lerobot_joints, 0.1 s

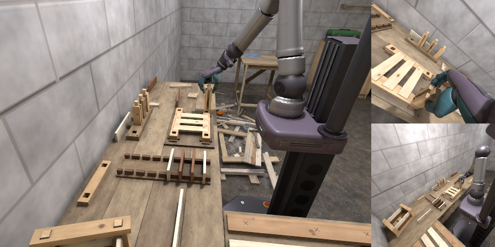R joints 60 19 3 122 63 33 -109, 356 -268 159, 0 0 -100, 100 -2 0, 31, tips 16 23 124, 24 69 126, 7 69 125, -10 43 56, -22 42 51. Torso joints 718. Base. Camera 393 834 606, 6 -86 -51, -100 -9 3
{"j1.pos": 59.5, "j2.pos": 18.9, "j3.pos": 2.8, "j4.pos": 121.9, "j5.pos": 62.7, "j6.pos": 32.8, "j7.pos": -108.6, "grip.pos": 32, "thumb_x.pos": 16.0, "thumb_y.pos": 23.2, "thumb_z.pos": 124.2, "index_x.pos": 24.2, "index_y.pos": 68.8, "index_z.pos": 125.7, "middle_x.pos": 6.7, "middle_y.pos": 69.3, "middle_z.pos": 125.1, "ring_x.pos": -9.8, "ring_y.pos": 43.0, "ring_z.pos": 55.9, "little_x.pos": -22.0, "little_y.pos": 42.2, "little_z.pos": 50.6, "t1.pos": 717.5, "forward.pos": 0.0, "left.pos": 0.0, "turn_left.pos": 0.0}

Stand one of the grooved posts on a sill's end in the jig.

{"j1.pos": 60.2, "j2.pos": 19.7, "j3.pos": 3.1, "j4.pos": 121.7, "j5.pos": 63.5, "j6.pos": 33.6, "j7.pos": -110.0, "grip.pos": 17, "thumb_x.pos": 17.5, "thumb_y.pos": 41.1, "thumb_z.pos": 119.9, "index_x.pos": 23.0, "index_y.pos": 59.5, "index_z.pos": 122.7, "middle_x.pos": 6.3, "middle_y.pos": 62.3, "middle_z.pos": 122.7, "ring_x.pos": -10.0, "ring_y.pos": 42.4, "ring_z.pos": 55.8, "little_x.pos": -21.3, "little_y.pos": 41.3, "little_z.pos": 50.9, "t1.pos": 717.6, "forward.pos": 0.0, "left.pos": -0.2, "turn_left.pos": 0.0}
